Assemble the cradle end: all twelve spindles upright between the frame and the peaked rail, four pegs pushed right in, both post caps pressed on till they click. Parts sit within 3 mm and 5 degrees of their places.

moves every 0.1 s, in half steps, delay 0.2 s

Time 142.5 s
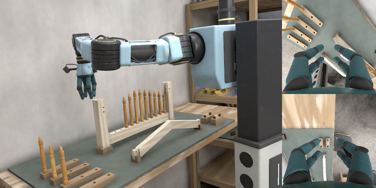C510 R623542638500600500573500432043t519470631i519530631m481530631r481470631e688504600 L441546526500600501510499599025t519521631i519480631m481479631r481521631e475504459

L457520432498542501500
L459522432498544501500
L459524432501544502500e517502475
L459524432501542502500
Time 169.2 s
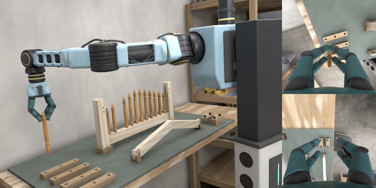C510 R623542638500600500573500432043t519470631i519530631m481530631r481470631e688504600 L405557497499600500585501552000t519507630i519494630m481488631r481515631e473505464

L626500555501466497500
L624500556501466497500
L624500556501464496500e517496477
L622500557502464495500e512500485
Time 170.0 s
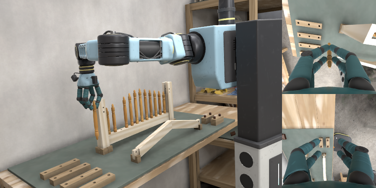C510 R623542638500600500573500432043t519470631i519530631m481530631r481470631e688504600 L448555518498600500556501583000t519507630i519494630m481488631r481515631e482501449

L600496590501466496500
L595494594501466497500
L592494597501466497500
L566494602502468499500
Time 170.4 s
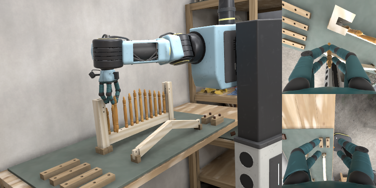C510 R623542638500600500573500432043t519470631i519530631m481530631r481470631e688504600 L467554534499600499536501593000t519507630i519494630m481488631r481515631e477503456

L523496608502474499500
L476498606502482499500e473518609
L440502595
L434514570
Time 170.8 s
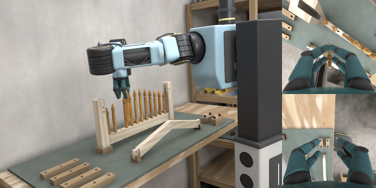C510 R623542638500600500573500432043t519470631i519530631m481530631r481470631e688504600 L476553553500600499518501598000t519507630i519494630m481488631r481515631e469508475

L451534541
L474540516
hold
L497510499
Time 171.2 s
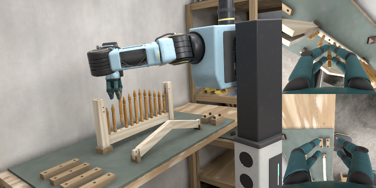C510 R623542638500600500573500432043t519470631i519530631m481530631r481470631e688504600 L466557565501600499516501599000t519507630i519494630m481488631r481515631e467510489

L499502498
hold
hold
hold
hold
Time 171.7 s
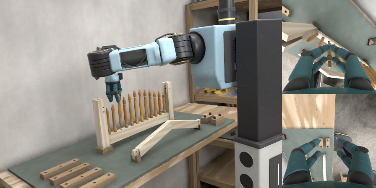C510 R623542638500600500573500432043t519470631i519530631m481530631r481470631e688504600 L465560566500600500516500599000t519507630i519494630m481488631r481515631e467511489

L499500496
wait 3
L501502496
L501508496
L501518496
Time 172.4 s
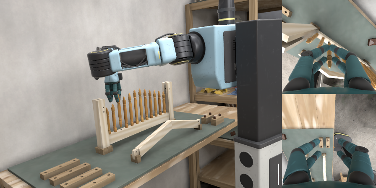C510 R623542638500600500573500432043t519470631i519530631m481530631r481470631e688504600 L464560565500600500516500599000t519507630i519494630m481488631r481515631e467511489

L501524497
L501528497
L501528497
L501520497
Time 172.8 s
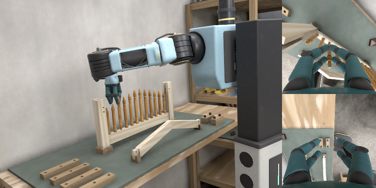C510 R623542638500600500573500432043t519470631i519530631m481530631r481470631e688504600 L464563565500600500516500599000t519507630i519494630m481488631r481515631e467512488

hold
hold
hold
L501496497t500499499
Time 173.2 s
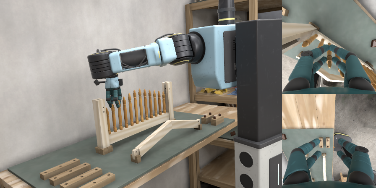C510 R623542638500600500573500432043t519470631i519530631m481530631r481470631e688504600 L464567565500600500516500599000t519507630i519494630m481488631r481515631e467513488

Lt500502500i500499500m500503499r500496499
L499494498t500508501i500492501m500497500r500501500
L499490498t500511501i500487501m500494500r500504500
L501470497t500509501m500494500
L501444497t500505500
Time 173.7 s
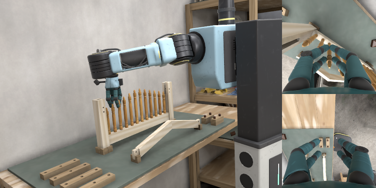C510 R623542638500600500573500432043t519470631i519530631m481530631r481470631e688504600 L464566565500600500516500599002t519510631i519492631m481486631r481516631e467513488

L503418497500498500500
L506404498500496500500
L514418493499486498500
L526442489499474498500
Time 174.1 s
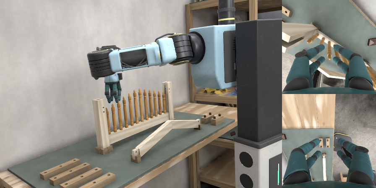C510 R623542638500600500573500432043t519470631i519530631m481530631r481470631e688504600 L464558565500600500516500599022t519519631i519481631m481481631r481519631e467511488

L533464486499464498500
L535476484498462501500
L535482485500462500500
L533484486500464500500
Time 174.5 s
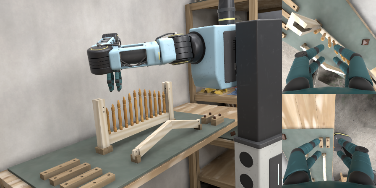C510 R623542638500600500573500432043t519470631i519530631m481530631r481470631e688504600 L468546564500600500502500600022t519519631i519481631m481480631r481519631e467508489

L530488487499468498500
L523490488499476498500
L514494491499486498500
hold
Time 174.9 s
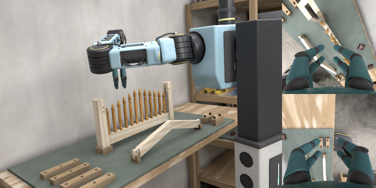C510 R623542638500600500573500432043t519470631i519530631m481530631r481470631e688504600 L474543561499600500479499598022t519519631i519481631m481480631r481519631e467508488

hold
hold
B500500501
B497502510
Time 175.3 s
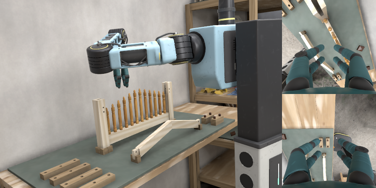C510 R623542638500600500573500432043t519470631i519530631m481530631r481470631e688504600 L476542560500600500473500596022t519519631i519481631m481480631r481519631e467507487

B491504527
B485506544
B481508555
B480509558
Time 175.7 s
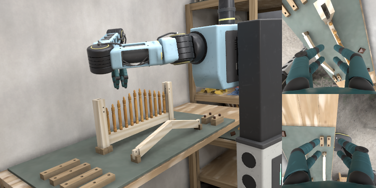C510 R617542637500600500577500436043t519470631i519530631m481530631r481470631e685504601 L474542552500600500468500595022t519519631i519481631m481480631r481519631e468507480

B481508554
B485506542
B492503525
hold
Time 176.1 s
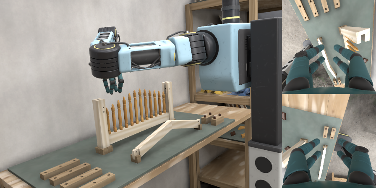C510 R597541629500600500586500450043t519470631i519530631m481530631r481470631e670504606 L470542521500600501452500588022t519519631i519481631m481480631r481519631e476507451

hold
L501500504
hold
hold
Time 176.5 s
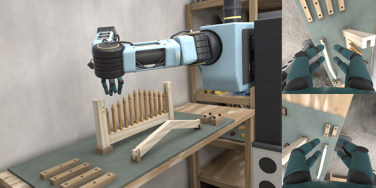C510 R594542629500600500588500452043t519470631i519530631m481530631r481470631e665504608 L470542517500600500450500587022t519519631i519481631m481480631r481519631e479507444

hold
hold
hold
R485518482500504500500t500501500i500499500m500499500r500501500 L513518502500496500500t500504500i500496500m500496500r500504500
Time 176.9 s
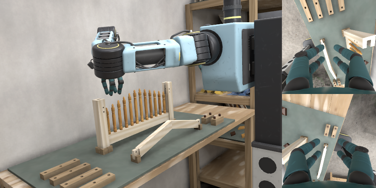C510 R594542628500600500588500452043t519470631i519530631m481530631r481470631e666504608 L470542517500600500450500587022t519519631i519481631m481480631r481519631e479507444

R470536462500506500500t500504499i500493499m500493499r500507499 L528540501500492500500t500509500i500491500m500491500r500509500
R454556442500510500500t500501500i500499500m500499500r500501500 L540562501500488500500
R446566432500512500500i500499500m500499500r500501500 L549576502500484500500
R440574426501514502500i500501500m500502500r500498500 L554582504500482500500
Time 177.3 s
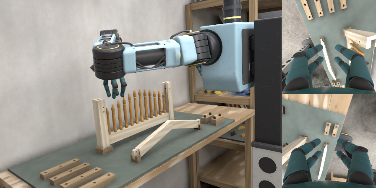C510 R591546624500600500586500450038t519473631i519527631m481527631r481473631e665504609 L473546518500600500447500585034t519525631i519476631m481475632r481525631e479508443

R437576425501514502500i500501500m500501500r500499500 L557584505500482500500
R437574425499514503500 L557584505502482499500
R440574426499514503500 L557584505502482499500
R439574424499514503500 L554584504502482499500
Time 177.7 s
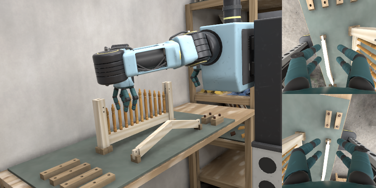C510 R579560611501600501582500442040t519472631i519528631m481528631r481472631e657507613 L483562519500600499438500579040t519528631i519472631m481472632r481528631e480512443

R440576426501512502500e419532522 L553584505500484500500
R441578430501512502500 L543584502500486500500
R446580436501512502500 L535582503502490499500
R459584451499510503500 L522578501502494499500
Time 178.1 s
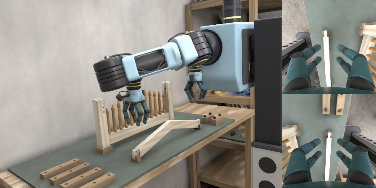C510 R568574598501600500577500436040t519472631i519528631m481528631r481472631e643513618 L492577520500600499430500571040t519528631i519472631m481471632r481528631e480518444

R475588466 L513576500
R490590482 L506574498
R497586492 L504570499
R499576498 L504560499e501516510
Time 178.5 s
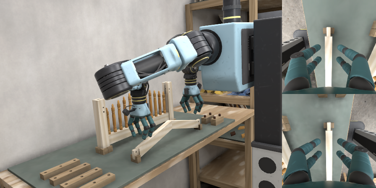C510 R561589590501600500573499432040t519472631i519528631m481528631r481472631e631521619 L496592520500600500427500569040t519528631i519472631m481471632r481528631e481523446

R502564499 L502548499
R503540501 L502528499
L501512497
hold
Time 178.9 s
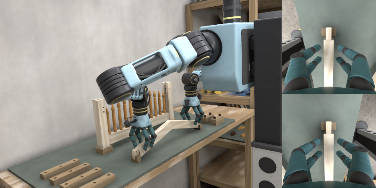C510 R561603589500600500573499432040t519472631i519528631m481528631r481472631e629527617 L496603520500600500427500569040t519528631i519472631m481471632r481528631e481527448

hold
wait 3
L503500501
hold
hold
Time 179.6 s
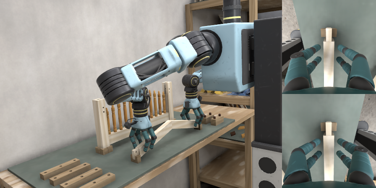C510 R561604590500600500573500432040t519472631i519528631m481528631r481472631e629528617 L496604520500600500427500569040t519528631i519472631m481471632r481528631e482527448

hold
R500500500t500505500i500495500m500495500r500505500 L499500498t500495500i500506500m500506500r500494500
R500502500
Rt500505500 L501502497t500495500i500506500m500506500r500494500
R499502498t500505500i500496500m500495500r500505500 L501502497t500495500i500506500m500506500r500494500
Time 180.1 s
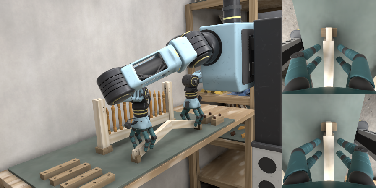C510 R561604590500600500573500432038t519473631i519527631m481527631r481473631e629528617 L496604520500600500427500569038t519527631i519473631m481473632r481527631e482528448

Rt500505500i500496500 Lt500495500i500506500m500506500r500494500
R502502499t500505500i500496500m500496500r500504500 Lt500495500i500506500m500506500r500494500
Rt500505500i500496500m500496500r500504500 L502500499t500495500i500501500m500506500r500494500
Rt500503500i500496500m500496500r500504500 Lt500499500i500503499m500503499r500497499
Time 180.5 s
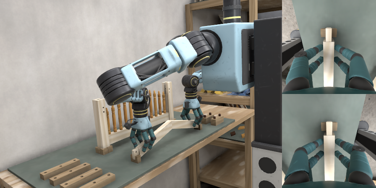C510 R560605590500600500573500432026t519480631i519522631m481521631r481479631e629528617 L496605520500600500427500569024t519520631i519480631m481480632r481520631e482528448

Rt500500499i500501500m500501500r500504500 Lt500495498i500511496m500511496r500491496
Rt500504499i500496499m500496499r500504499 Lt500490496i500519493m500518492r500484493
Rt500509497i500488496m500488496r500511496 Lt500487495i500522491m500522490r500480491
R502494499t500513495i500480492m500480492r500517492 L502494499t500488495m500521491
R502472499t500513495i500480492m500480492r500518492 L502472499
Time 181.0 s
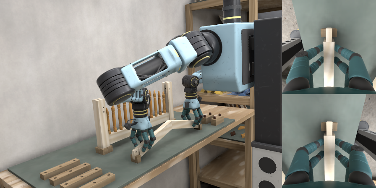C510 R561605590500600500573500432021t519483631i519520631m481519631r481482631e629528617 L496605520500600500427500569019t519517631i519482631m481482631r481517631e482528448

R500444500e501472508 L500444500
R498422501r500517493 L499420503
R494408506 L494408506
R481402517 L483402517
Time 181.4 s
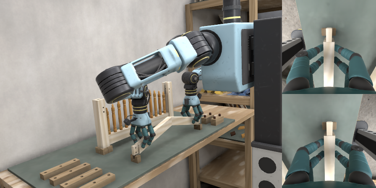C510 R560599590500600500573500432018t519484631i519518631m481518631r481484630e629526618 L496599520500600500427500569018t519517630i519483631m481483631r481517631e481526447

R469396528 L470398530
R460394537 L460394537
R455392541 L456394543
R454394544 L454394544
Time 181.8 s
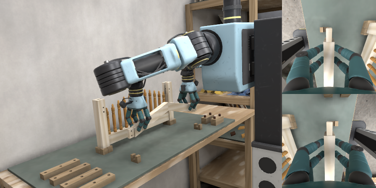C510 R557581594500600500573500432018t519484631i519518631m481518631r481484630e629519619 L492581524500600500427500569018t519517630i519483631m481483631r481517631e480521448

R454394544 L454394544
R454394544 L456392543
R454394544 L454394544
R452400544 L452400544e492462560
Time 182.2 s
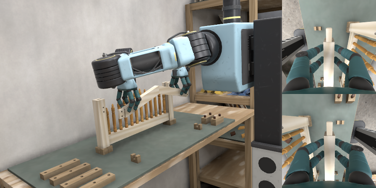C510 R548561602500600500573500432018t519484631i519518631m481518631r481484630e623513620 L483561532500600500427500569018t519517630i519483631m481483631r481517631e477516455

R449410548 L449412548e494452561
R445432553 L445432553e497450563
R442454557 L442452557
R440476557 L438476558
